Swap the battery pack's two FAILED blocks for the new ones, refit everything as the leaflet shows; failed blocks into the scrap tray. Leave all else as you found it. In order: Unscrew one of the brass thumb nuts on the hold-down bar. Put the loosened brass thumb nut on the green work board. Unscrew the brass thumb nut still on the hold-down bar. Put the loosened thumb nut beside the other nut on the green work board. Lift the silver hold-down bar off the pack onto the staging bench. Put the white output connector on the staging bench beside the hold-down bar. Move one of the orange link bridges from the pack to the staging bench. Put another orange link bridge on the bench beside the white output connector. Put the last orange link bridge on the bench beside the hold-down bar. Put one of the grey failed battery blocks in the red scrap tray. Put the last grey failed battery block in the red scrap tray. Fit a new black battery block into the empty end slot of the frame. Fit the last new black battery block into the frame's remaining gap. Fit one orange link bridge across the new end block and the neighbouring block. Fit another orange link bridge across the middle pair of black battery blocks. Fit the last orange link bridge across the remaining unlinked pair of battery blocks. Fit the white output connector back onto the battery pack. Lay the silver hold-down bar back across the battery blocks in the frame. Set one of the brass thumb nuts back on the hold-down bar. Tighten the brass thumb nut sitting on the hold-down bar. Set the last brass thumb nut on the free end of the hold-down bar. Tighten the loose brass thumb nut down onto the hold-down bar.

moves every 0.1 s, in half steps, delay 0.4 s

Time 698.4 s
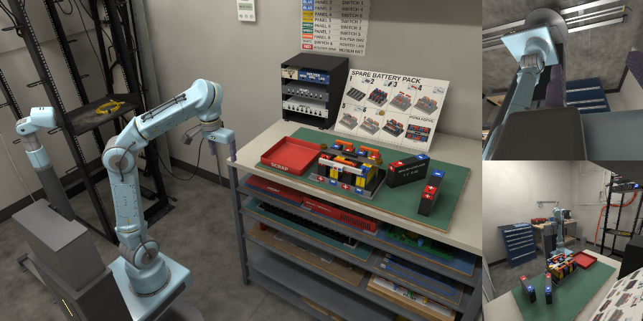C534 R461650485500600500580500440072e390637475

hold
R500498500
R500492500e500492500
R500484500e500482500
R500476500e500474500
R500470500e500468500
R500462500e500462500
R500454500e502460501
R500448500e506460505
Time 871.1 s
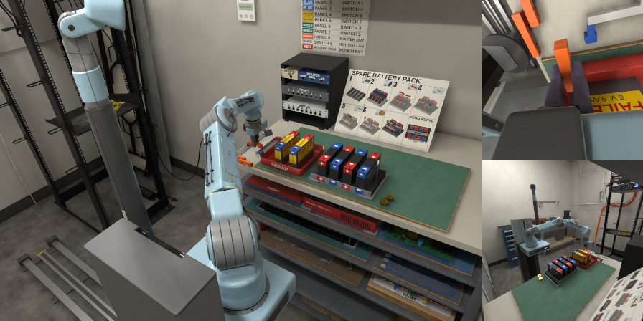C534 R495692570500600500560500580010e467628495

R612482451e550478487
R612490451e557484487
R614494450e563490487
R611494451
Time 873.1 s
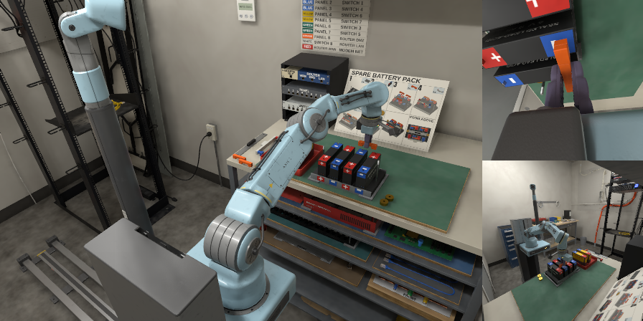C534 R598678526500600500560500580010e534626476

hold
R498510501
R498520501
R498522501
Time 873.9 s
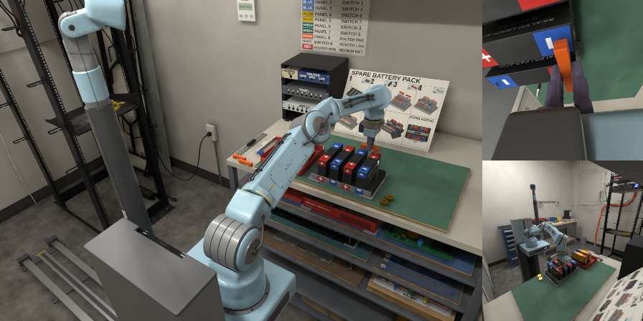C534 R600682525500600500560500580010e536628476

R500510500
R498520501
R498526501
R500534500
R500526500
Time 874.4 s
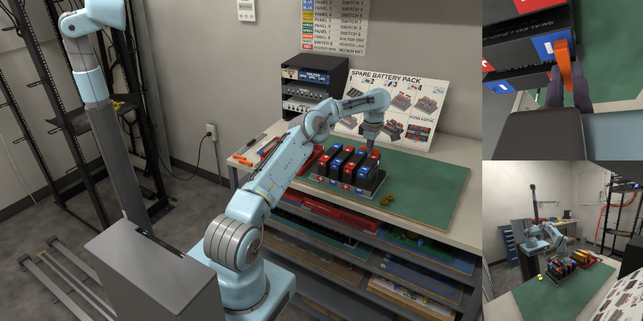C534 R600683525500600501560499580010e535628476

R500516500
R500504500
R500496500
R500494500
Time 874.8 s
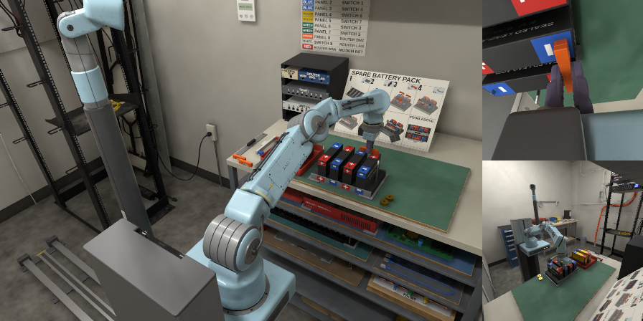C534 R600684525501600502560498580010e535628476

hold
hold
R500494500501500502510
hold
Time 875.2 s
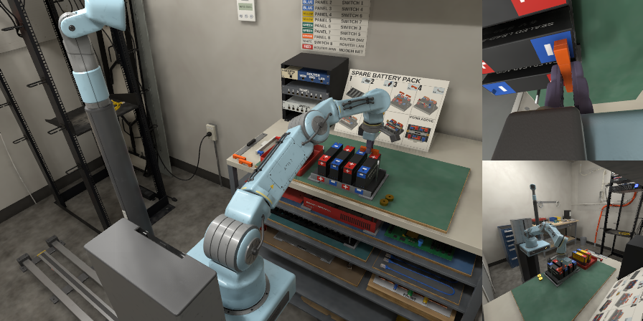C534 R600684525501600501560499580010e535628476

hold
hold
R498494501
R498486499
R496470499
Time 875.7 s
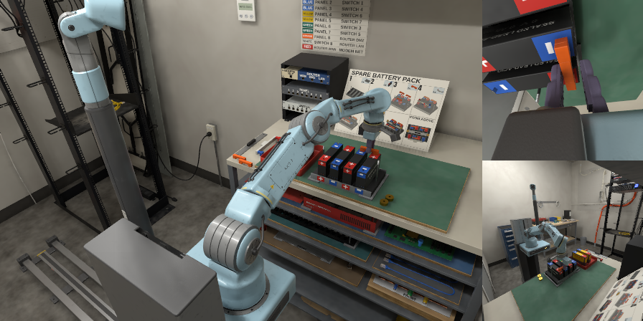C534 R600683525500600501560499580020e535628476

R494456500
R479456506
R455474518
R427492529e431460528
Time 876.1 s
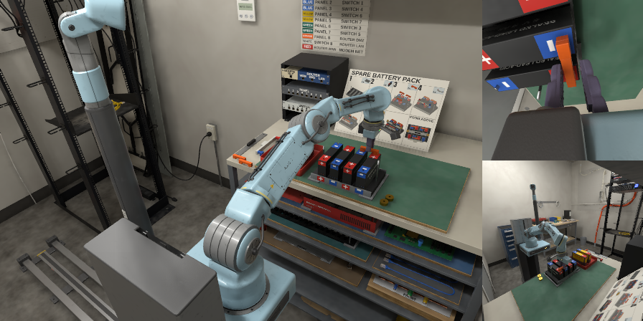C534 R600681525500600501560499580020e535627476

R407502537
R394504543
R388506543
R386506544
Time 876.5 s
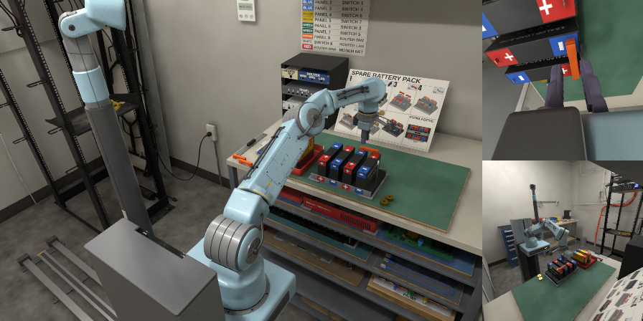C534 R593674528500600501560499580020e531621476

R386506545499498498500e412480521
R388506545e414488520
R386506545e423492515
R388506543e428494512
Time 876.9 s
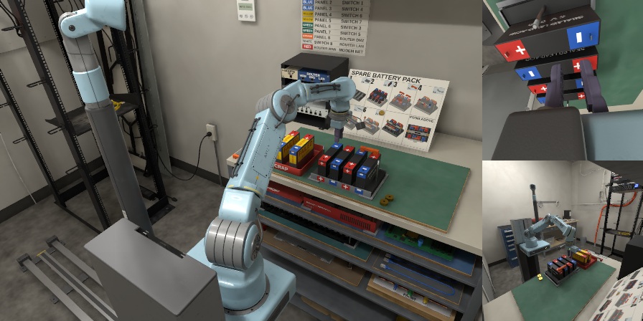C534 R569675536500600501560499580020e512612482

R388506543e430498511
R386506545e432504510
R388508545e436512511
R390516544e439518513
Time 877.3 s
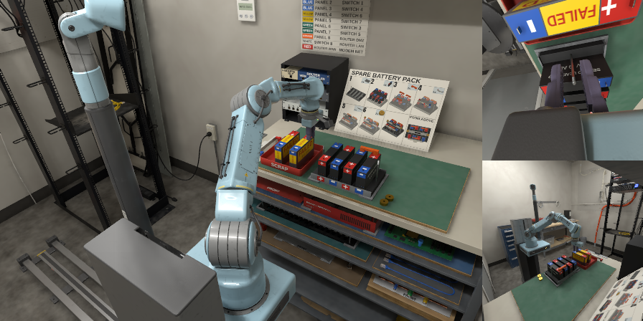C534 R545676546500600501560499580020e494609485

R391528542
R395544541
R399556539
R403562538
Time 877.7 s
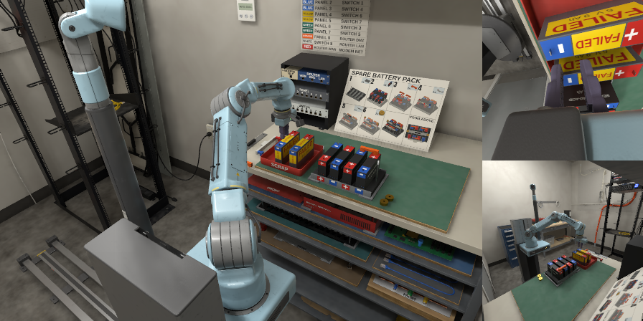C534 R520678555500600501560499580020e479610487

R405566538e454560520
R410564534e458560519
R418558532e467558516
R434546524e477548513
